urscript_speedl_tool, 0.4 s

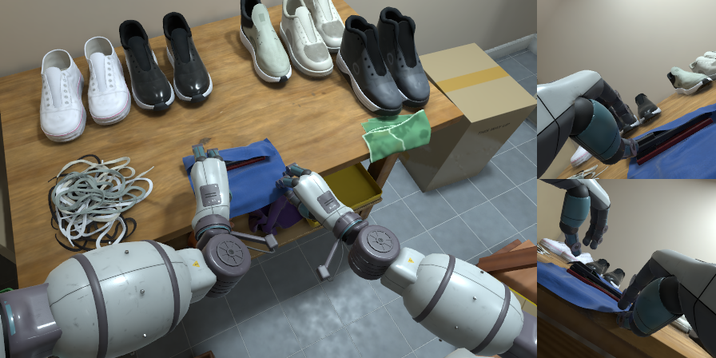R 51 716 460, -45 65 61, -38 -76 53, 3, tips 22 44 153, 30 68 155, 5 67 155. L -116 652 459, -20 67 71, 18 74 -65, 28, tips 21 -34 153, 29 -82 155, 6 -83 155. Base. Camera 1495, 1 83 56, 100 -1 0

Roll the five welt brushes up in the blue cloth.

speedl(in_tool([0.000, -0.004, -0.001, 0.00, 0.00, 0.00]), a=5) # right
rq_move(255) # right
set_thumb([0.000, 0.014, 0.001]) # right
set_index([0.000, -0.014, -0.002]) # right
set_middle([0.000, -0.011, 0.001]) # right
speedl(in_tool([0.003, -0.107, 0.112, -0.09, 0.00, 0.00]), a=5) # left
rq_move(193) # left
set_thumb([0.000, 0.000, 0.000]) # left
set_index([0.000, 0.000, 0.000]) # left
set_middle([0.000, 0.000, 0.000]) # left
set_base([0.000, 0.000, 0.000])
